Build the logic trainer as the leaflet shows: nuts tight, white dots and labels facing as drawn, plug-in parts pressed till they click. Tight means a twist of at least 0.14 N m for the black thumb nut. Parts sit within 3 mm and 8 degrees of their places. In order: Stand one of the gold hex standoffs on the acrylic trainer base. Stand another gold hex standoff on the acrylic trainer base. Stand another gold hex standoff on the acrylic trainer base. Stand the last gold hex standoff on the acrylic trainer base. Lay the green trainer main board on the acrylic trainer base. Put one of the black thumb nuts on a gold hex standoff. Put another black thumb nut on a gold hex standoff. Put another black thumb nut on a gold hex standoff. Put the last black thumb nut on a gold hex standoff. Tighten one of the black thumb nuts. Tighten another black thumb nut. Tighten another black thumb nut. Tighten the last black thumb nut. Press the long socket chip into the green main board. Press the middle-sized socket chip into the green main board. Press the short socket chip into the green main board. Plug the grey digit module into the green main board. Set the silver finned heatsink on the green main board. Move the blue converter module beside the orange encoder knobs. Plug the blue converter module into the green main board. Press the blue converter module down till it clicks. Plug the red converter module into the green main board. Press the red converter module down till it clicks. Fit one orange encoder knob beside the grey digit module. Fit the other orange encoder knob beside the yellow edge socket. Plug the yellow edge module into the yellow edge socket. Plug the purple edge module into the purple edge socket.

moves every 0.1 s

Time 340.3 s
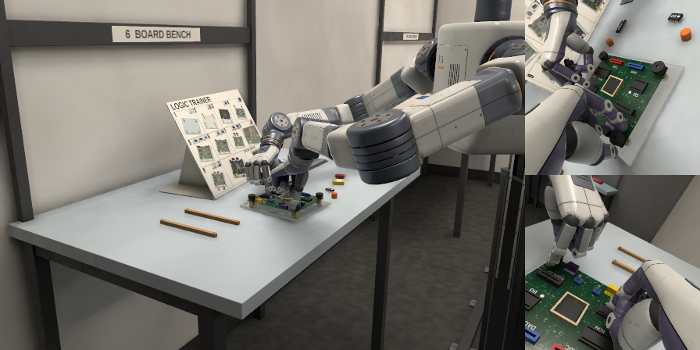C515 R502596564508593463448472419000t521544580i517550625m506543575r490540566l478539560e578554645 L518595538500600499538500407003t500467625i529443626m507455574r490459566l478461559e544537435

Lt504506500i496493500
Lt511507500i489493500
Lt514506500i486495500
Lt511502499i491499500
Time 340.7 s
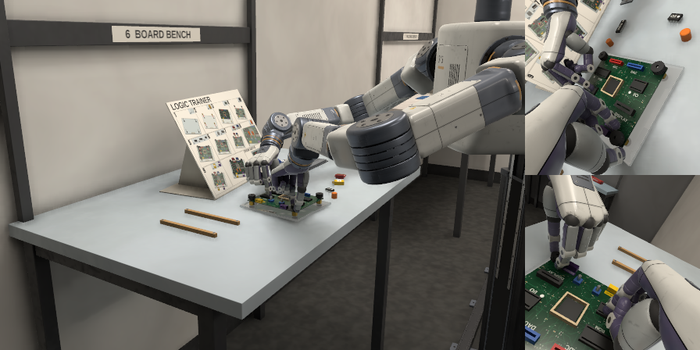C515 R502596564508593463448472419000t521544580i517550625m506543575r490540566l478539560e578554645 L518595538500600500538500407014t513474625i517435626m507455574r490459566l478461559e544537435

Lt506495499i497506499
Lt502488498i501512498
Lt501486497i502514497
Lt498489498
Lt497489497i502512496
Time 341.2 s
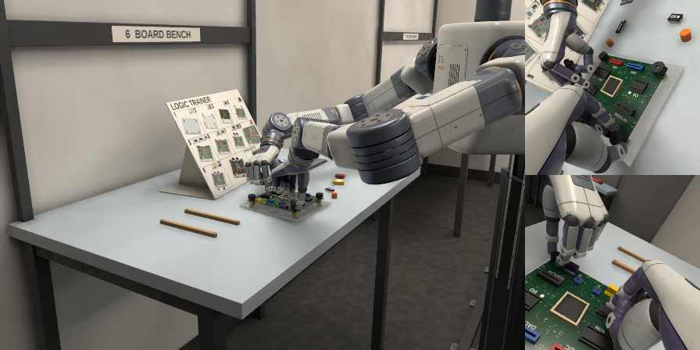C515 R502596564508593463448472419000t521544580i517550625m506543575r490540566l478539560e578554645 L518595538500600500538500407007t516469624i516440626m507455574r490459566l478461559e544537435

Lt497489497i503512496
Lt497488497
Lt497487497i504513496
Lt497486497i503513496
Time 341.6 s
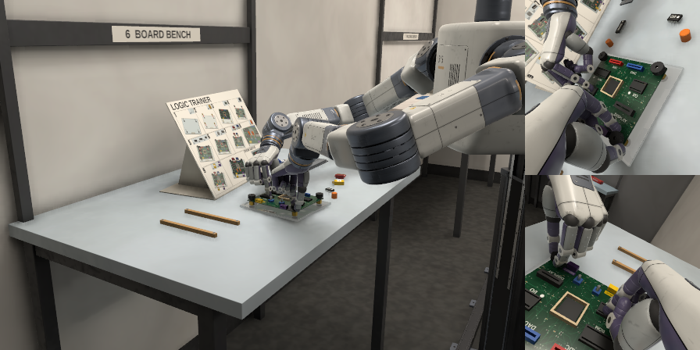C515 R502596564508593463448472419000t521544580i517550625m506543575r490540566l478539560e578554645 L519595538500600500538500407006t512469625i520441626m507455574r490459566l478461559e544537435

Lt498485497i503513496
Lt499485498i500513496
Li499513496
Lt496499500i503500500
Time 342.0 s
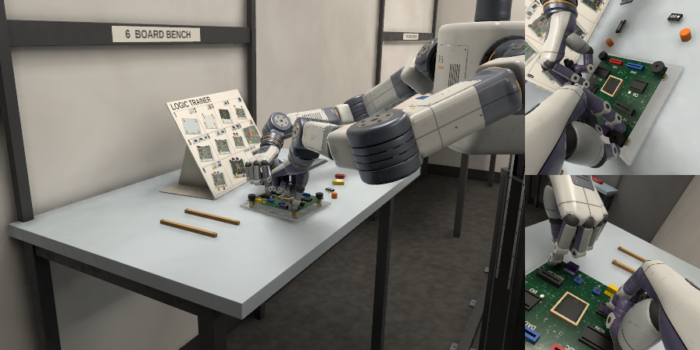C515 R502596564508593464448472419000t521544580i517550625m506543575r490540566l478539560e578554645 L519595538500600499538500407000t505466625i526445626m507455574r490459566l478461559e544537435

Lt495501500i505497500
Lt496503500
Lt502505500i499494500
Lt509507500i492493500
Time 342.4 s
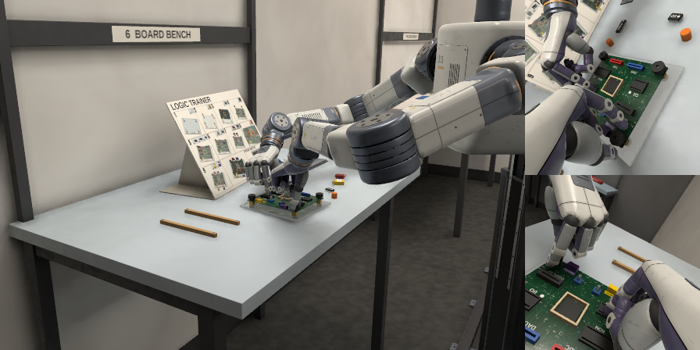C515 R502596564508593463448472419000t521544580i517550625m506543575r490540566l478539560e578554645 L518595538500600499538500407005t501468625i530441625m507455574r490459566l478461559e544537435

Lt514507499i487493500
Lt512504499i488497500
Lt507498499i493503499
Lt503491499i499510499
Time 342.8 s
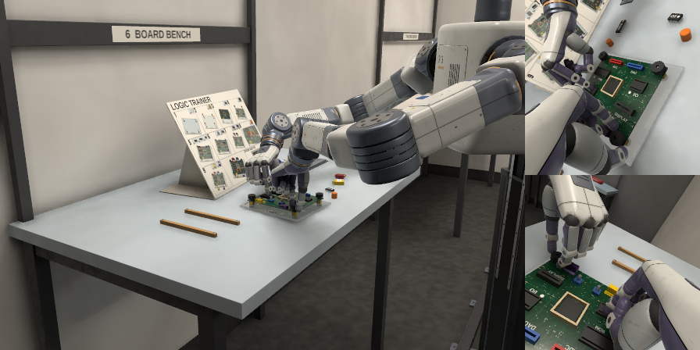C515 R502596564508593463448472419000t521544580i517550625m506543575r490540566l478539560e578554645 L518595538500600500538500407013t515473624i515436625m507455574r490459566l478461559e544537435

Lt501486498i502514498
Lt498488498i502513497
hold
Lt497489497i503512496
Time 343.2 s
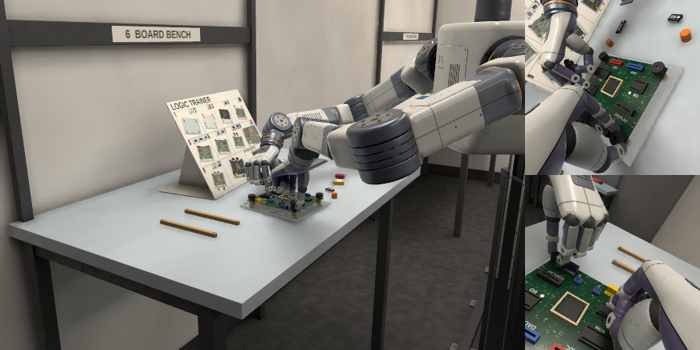C515 R503596564508593463448472419000t521544580i517550625m506543575r490540566l478539560e578554645 L519595538500600500538500407007t515469625i516440626m507455574r490459566l478461559e544537435

Lt497488497i504512496
Lt497487497i504513496
Lt497486497i503513496
Lt499486498i502513496
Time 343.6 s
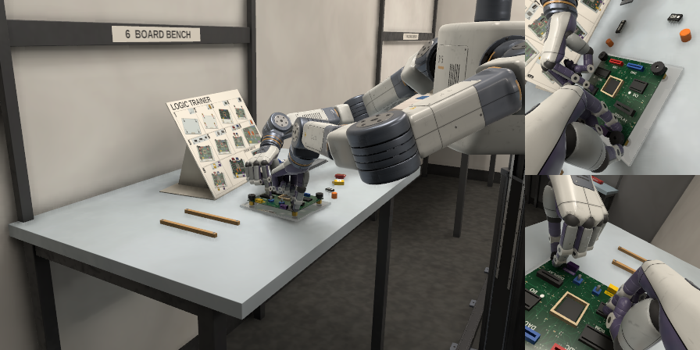C515 R502596564508593463448472419000t521544580i517550625m506543575r490540566l478539560e578554645 L519595538500600500538500407005t509468624i521441626m507455574r490459566l478461559e544537435

Lt500485498i501513496
Li500513496
Lt497498500i504502500
Lt496501500i505499500
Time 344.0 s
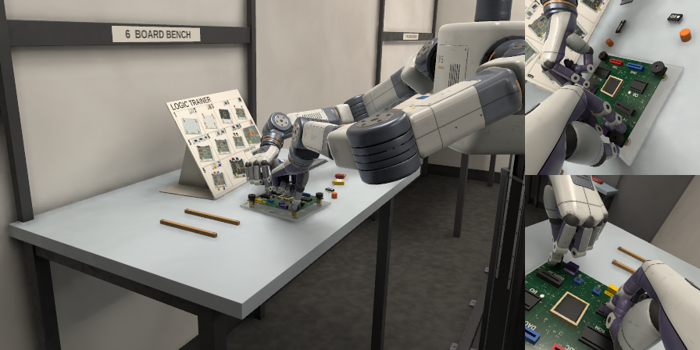C515 R502596564508593464448472419000t521544580i517550625m506543575r490540566l478539560e578554645 L519595538500600499538500407000t504465625i526445626m507455574r490459566l478461559e544537435

Lt495502500i504497500
Lt499504500i500495500
Lt506507500i494493500
Lt513507500i489493500
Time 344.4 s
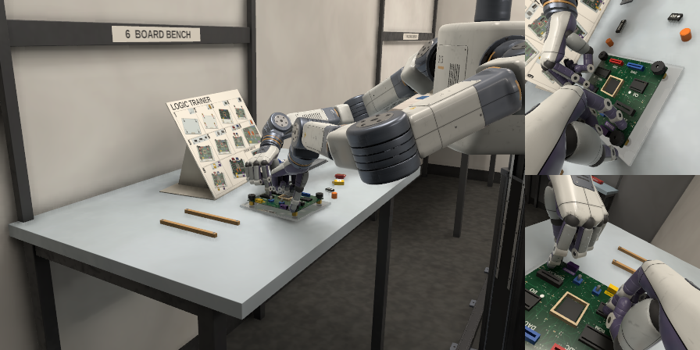C515 R502596564508593463448472419000t521544580i517550625m506543575r490540566l478539560e578554645 L518595538500600499538500407007t502469625i527440626m507455574r490459566l478461559e544537435

Lt514506499i487495500
Lt510500499i492500500
Lt504493499i497507499
Lt501487498i501513497
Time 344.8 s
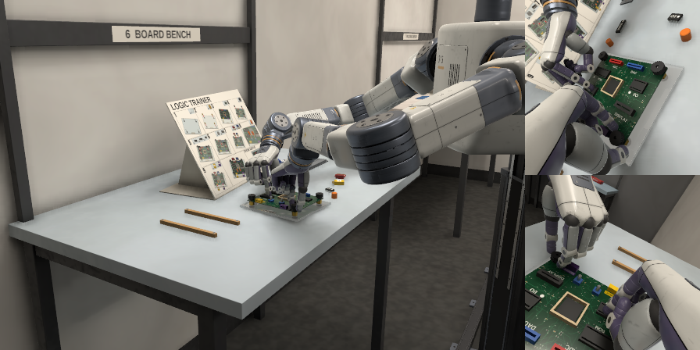C515 R502596564508593463448472419000t521544580i517550625m506543575r490540566l478539560e578554645 L518595538500600500538500407011t516472624i515437626m507455574r490459566l478461559e544537435

Lt501487498i502513497
Lt497489497
Li503512496
Lt496489497
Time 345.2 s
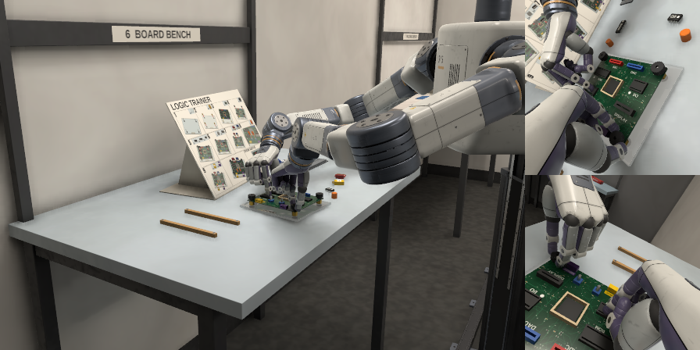C515 R502596564508593463448472419000t521544580i517550625m506543575r490540566l478539560e578554645 L519595538500600500538500407007t515469624i516440626m507455574r490459566l478461559e544537435

Lt497488497i504513496
L497502500t497487497i504513496
Lt498486497
Lt500485498i502513496
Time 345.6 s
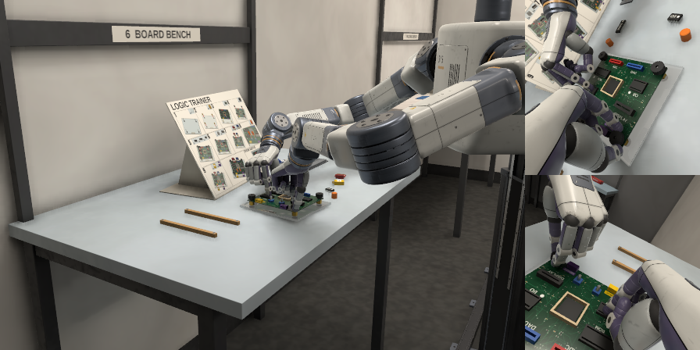C515 R502596564508593463448472419000t521544580i517550625m506543575r490540566l478539560e578554645 L519595538500600500538500407004t508468624i522442626m507455574r490459566l478461559e544537435

Lt501485498i500513496
hold
Lt496500500i503500500
Lt495502500i505497500
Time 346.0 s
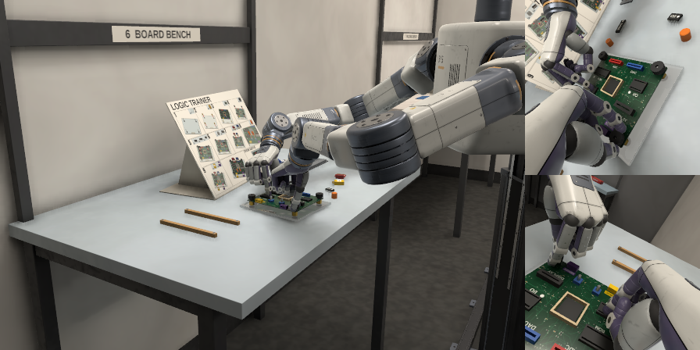C515 R502596564508593464448472419000t521544580i517550625m506543575r490540566l478539560e578554645 L519595538500600499538500407000t504465625i526445625m507455574r490459566l478461559e544537435

Lt497503500i504496500
Lt503506500i498494500
Ri497512502 Lt510508500i490493500
Lt514507500i486494500
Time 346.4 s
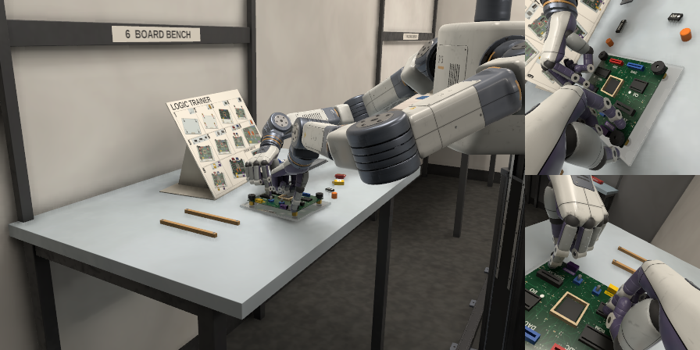C515 R502596564508593463448472419000t521544580i517550625m506543575r490540566l478539560e578554645 L518595538500600500538500407009t505471625i525438625m507455574r490459566l478461559e544537435

Lt512503499i490498500
Lt506496499i495504499
Lt502489498i500511498
Lt501486497i502514497
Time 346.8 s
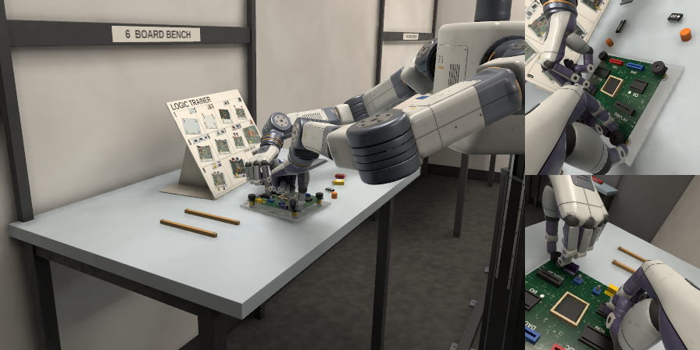C515 R502596564508593463448472419000t521544580i517550625m506543575r490540566l478539560e578554645 L518595538500600500538500407008t516470624i515439625m507455574r490459566l478461559e544537435

Lt498489498
Lt497489498i502512497
Li503512496
Lt497488497
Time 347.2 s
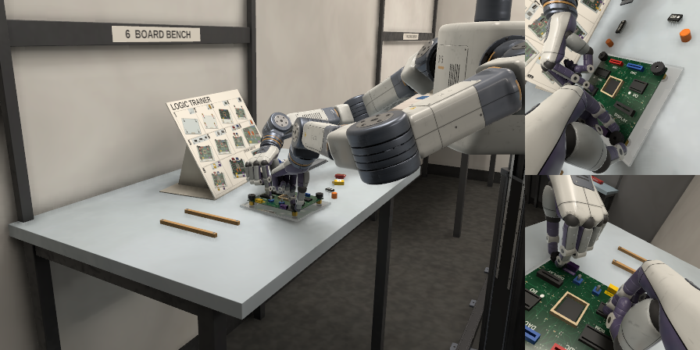C515 R503596564508593463448472419000t521544580i517550625m506543575r490540566l478539560e578554645 L519595538500600500538500407007t514469625i517440626m507455574r490459566l478461559e544537435

Lt497487497i504513496
Lt497486497i503513496
Lt498485497i503513496
Li501513496
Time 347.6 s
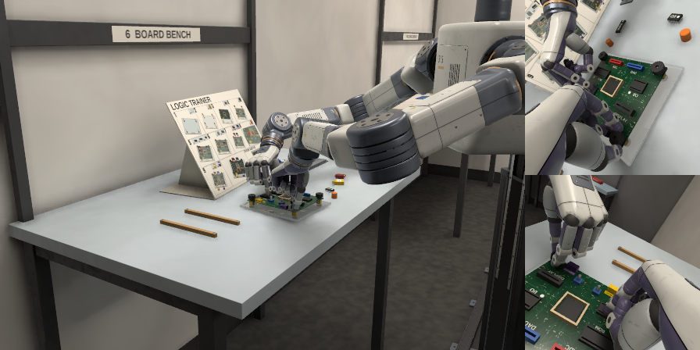C515 R502596564508593463448472419000t521544580i517550625m506543575r490540566l478539560e578554645 L519595538500600500538500407004t507467624i523442626m507455574r490459566l478461559e544537435

Lt502486498i500513496
Lt496498500i503501500
Lt495501500i505498500
Lt496502500i504496500
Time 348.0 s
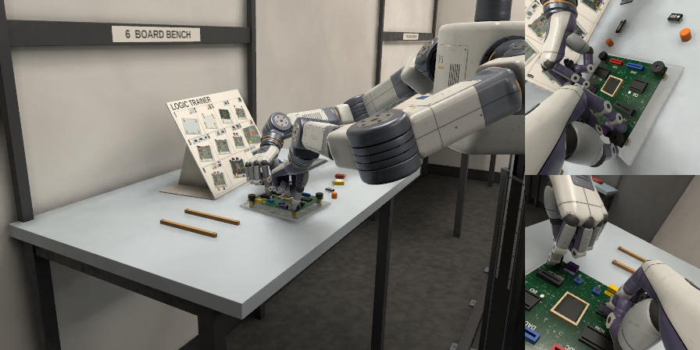C515 R502596564508593463448472419000t521544580i517550625m506543575r490540566l478539560e578554645 L518595538500600499538500407001t502466625i528444625m507455574r490459566l478461559e544537435

Lt501505500i500495500
Lt507507500i493493500
Lt513507500i487493500
Lt514505500i488495500
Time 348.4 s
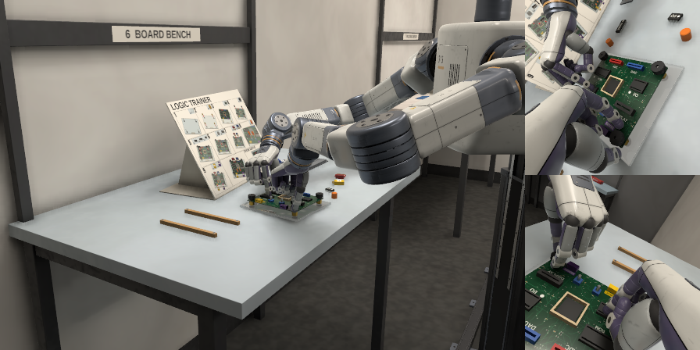C515 R502596564508593463448472419000t521544580i517550625m506543575r490540566l478539560e578554645 L518595538500600500538500407011t508472625i522436625m507455574r490459566l478461559e544537435

Lt509499500i493502500
Lt504492499i499509499
Lt501487497i501514497
Lt498488497i502513497
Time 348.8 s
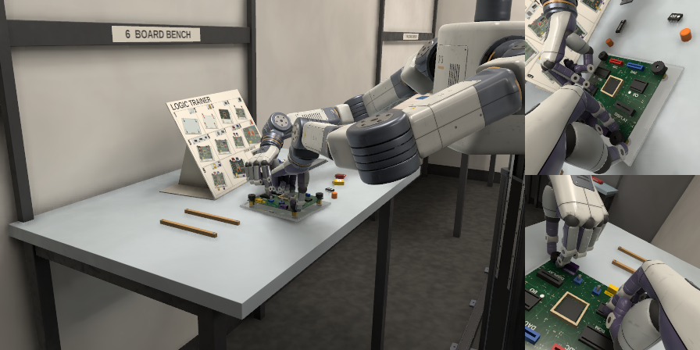C515 R502596564508593463448472419000t521544580i517550625m506543575r490540566l478539560e578554645 L518595538500600500538500407008t517470624i516439625m507455574r490459566l478461559e544537435

Lt497489497
Lt497489497
Lt497488497i503512496
L497502500t497487497i504513496
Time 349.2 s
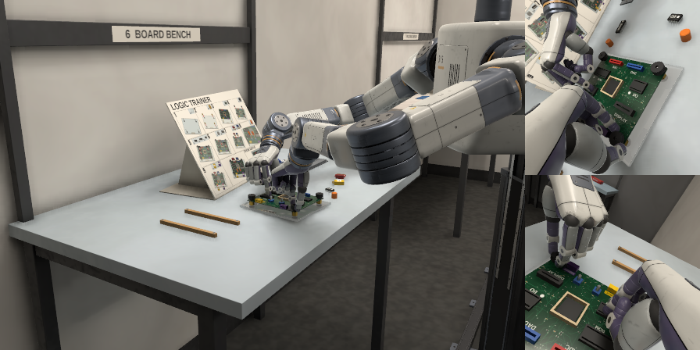C515 R502596564508593463448472419000t521544580i517550625m506543575r490540566l478539560e578554645 L519595538500600500538500407007t514469624i517440626m507455574r490459566l478461559e544537435

Lt497486497i504513496
Lt498486498i503513496
Ri498512502 Lt500485498i502513496
Lt501485498i500513496
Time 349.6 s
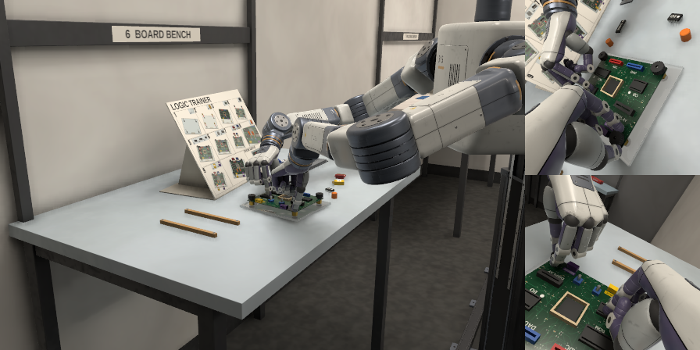C515 R502596564508593464448472419000t521544580i517550625m506543575r490540566l478539560e578554645 L519595538500600500538500407003t507467625i524443626m507455574r490459566l478461559e544537435

Lt496497500i503502500
Lt496500499i504499500
Lt495502500i505497500
Lt498503500i502496500
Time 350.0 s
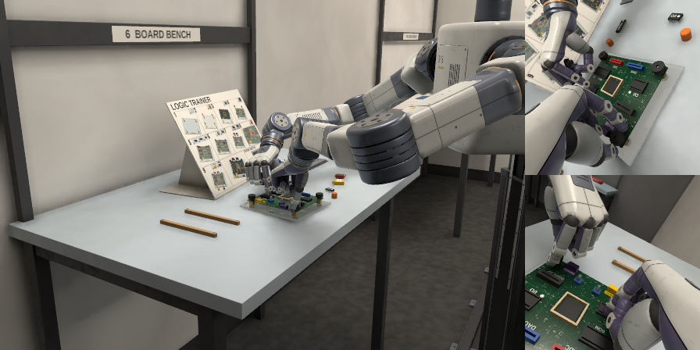C515 R502596564508593463448472419000t521544580i517550625m506543575r490540566l478539560e578554645 L518595538500600499538500407002t501466625i529444626m507455574r490459566l478461559e544537435

Lt504506500i495493500
Lt512507500i489493500
Lt515506500i487494500
Lt511502499i491499500
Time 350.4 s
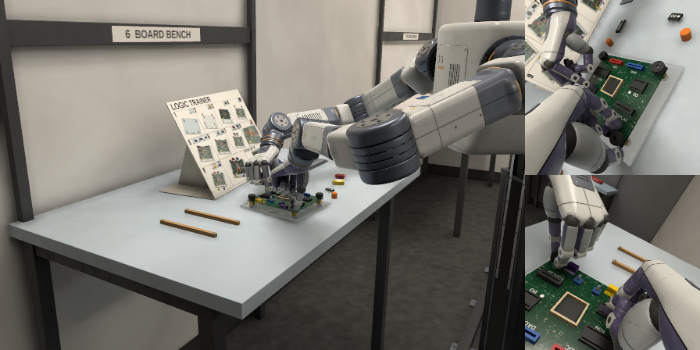C515 R502596564508593463448472419000t521544580i517550625m506543575r490540566l478539560e578554645 L518595538500600500538500407013t511473625i519435626m507455574r490459566l478461559e544537435

Lt505495499i496506499
Lt501488498i500512498
Lt501486497i502514497
Lt498489497
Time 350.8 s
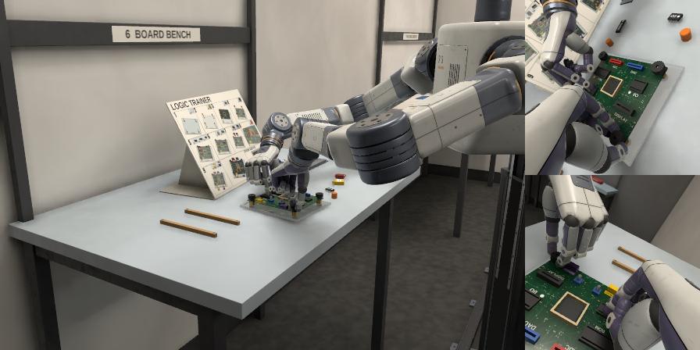C515 R502596564508593463448472419000t521544580i517550625m506543575r490540566l478539560e578554645 L518595538500600500538500407007t516469624i516440626m507455574r490459566l478461559e544537435

Lt497489497i502512496
Lt497489497i503512496
Lt497488497i504512496
Lt496487497i504513496
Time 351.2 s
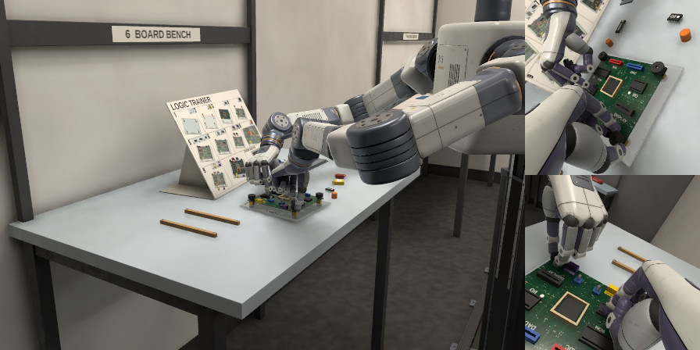C515 R502596564508593463448472419000t521544580i517550625m506543575r490540566l478539560e578554645 L519595538500600500538500407007t513469624i519441626m507455574r490459566l478461559e544537435

Lt497486497i504513496
Lt498485498
Lt500485498i501513496
Li499513496
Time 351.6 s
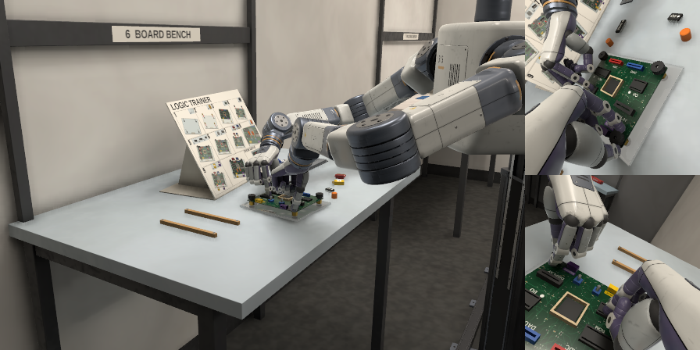C515 R502596564508593464448472419000t521544580i517550625m506543575r490540566l478539560e578554645 L518595538500600499538500407001t505466625i525444625m507455574r490459566l478461559e544537435

Lt496499499i503500500
Lt495501500i505497500
Lt496503500i503496500
Lt501505500i498494500
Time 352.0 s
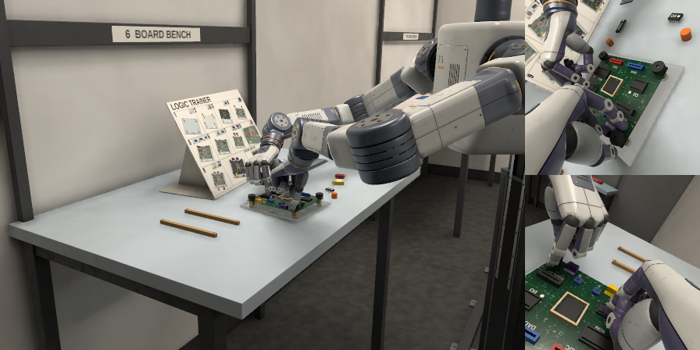C515 R502596564508593463448472419000t521544580i517550625m506543575r490540566l478539560e578554645 L518595538500600499538500407004t500467625i530442625m507455574r490459566l478461559e544537435

Lt509507500i492493500
Lt514507500i487493500
Lt513504499i489497500
Lt507498499i494503500
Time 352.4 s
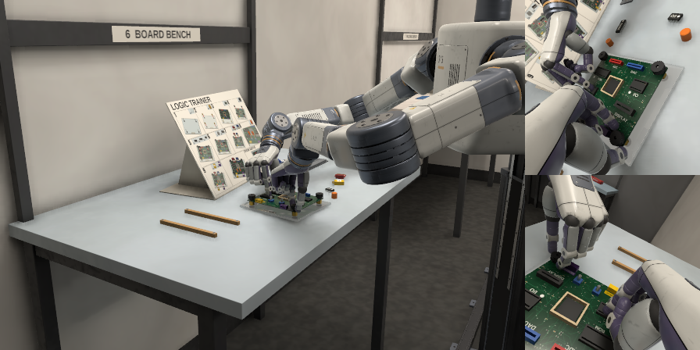C515 R502596564508593463448472419000t521544580i517550625m506543575r490540566l478539560e578554645 L518595538500600500538500407014t515474624i516435625m507455574r490459566l478461559e544537435

Lt503491498i499510498
Lt501486498i502514497
Lt498488498i502513497
Lt497489498
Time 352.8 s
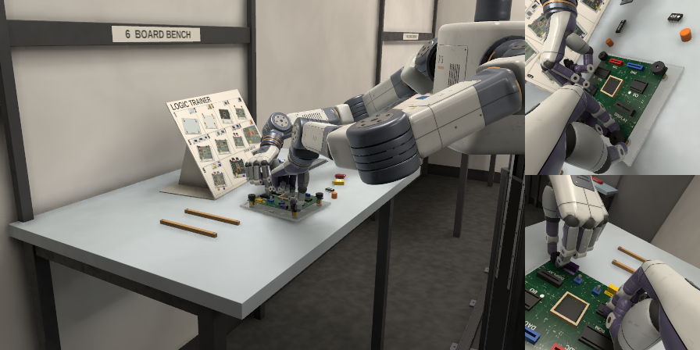C515 R502596564508593463448472419000t521544580i517550625m506543575r490540566l478539560e578554645 L518595538500600500538500407007t516469624i516440626m507455574r490459566l478461559e544537435

Lt497489497i502512496
Lt497488497i503512496
Lt497487497i504513496
Lt497486497i504513496
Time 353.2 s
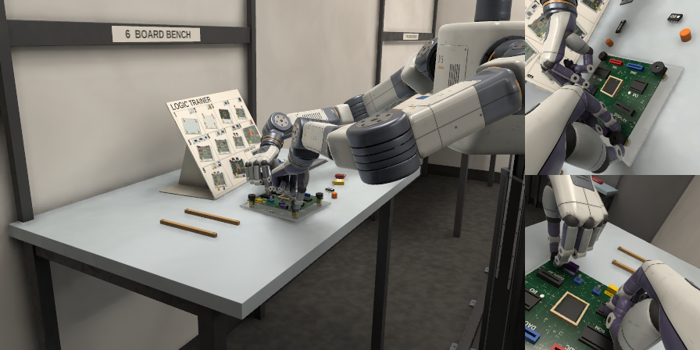C515 R502596564508593463448472419000t521544580i517550625m506543575r490540566l478539560e578554645 L519595538500600500538500407006t511469624i519441626m507455574r490459566l478461559e544537435

Lt498485497i503513496
Lt499485498i502513496
Li500513496
Lt496497500i503502500
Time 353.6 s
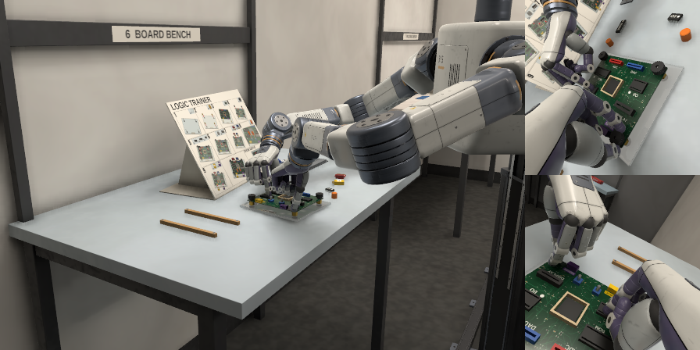C515 R502596564508593464448472419000t521544580i517550625m506543575r490540566l478539560e578554645 L518595538500600499538500407002t505466625i525444626m507455574r490459566l478461559e544537435

Lt495500499i505499500
Lt494501500i505498500
Lt499504500i501496500
Lt506507500i494493500
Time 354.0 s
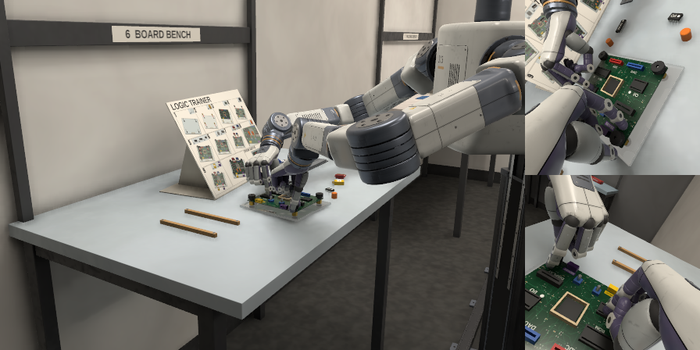C515 R502596564508593463448472419000t521544580i517550625m506543575r490540566l478539560e578554645 L518595538500600499538500407005t501468625i529441626m507455574r490459566l478461559e544537435

Lt513507500i488493500
Lt514506499i487495500
Lt510501499i492500499
Lt505493499i498507499
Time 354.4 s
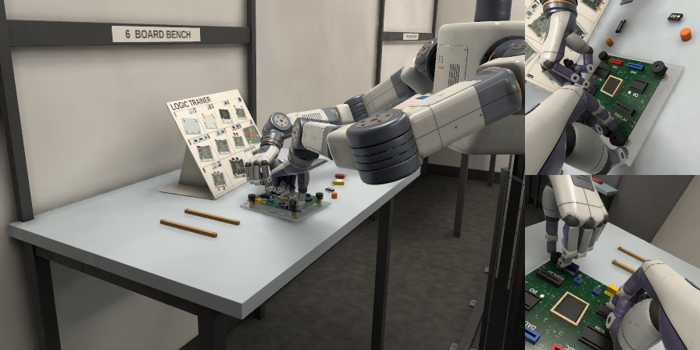C515 R502596564508593463448472419000t521544580i517550625m506543575r490540566l478539560e578554645 L518595538500600500538500407013t516473624i515436625m507455574r490459566l478461559e544537435

Lt501487498i501513498
Lt501486497i502513497
Lt497489498i502512497
Lt496489497i502512496
Li503512496
